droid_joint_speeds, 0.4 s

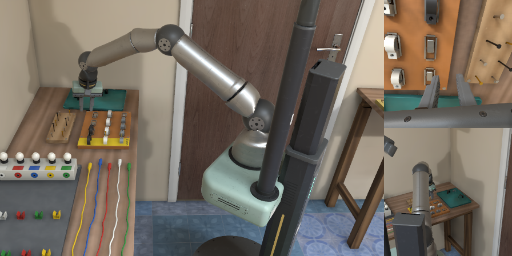R joints -11 54 -3 67 -4 48 -127, 734 91 69, 21 -6 -98, 66 75 9, 27. Torso joints 457. Base. Camera -283 1067 866, 40 -75 -53, -85 -52 8

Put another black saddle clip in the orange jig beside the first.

[0.11, 0.23, -0.08, -0.37, -0.16, -0.30, -0.42, 0.76, 0.001, 0.000, 0.000, 0.000]
